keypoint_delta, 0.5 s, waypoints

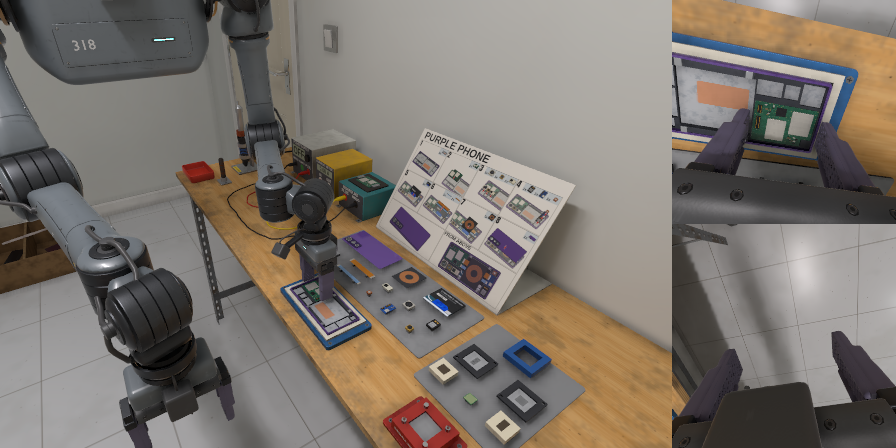R -198 504 318, 0 100 0, -85 0 -53, 94. L -45 572 691, 0 100 0, -54 0 84, 67. Base. Camera 603, 0 52 86, 100 1 0

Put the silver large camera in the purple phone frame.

R500499500500500500500501500 L519485495519499470481500528 B500500500
